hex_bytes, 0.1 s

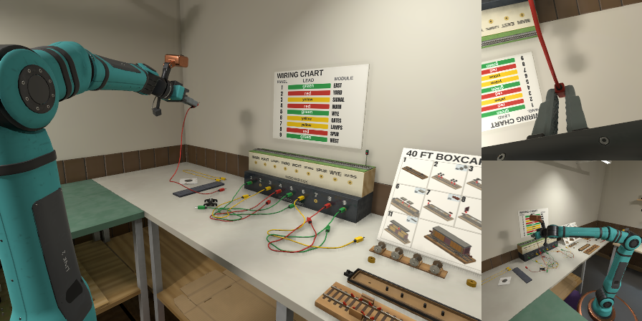R -189 17 1126, 60 36 71, -77 0 64, 11. Camera 417, 0 21 98, 100 0 0

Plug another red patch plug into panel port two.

6EB82382A7F57957F7FFF
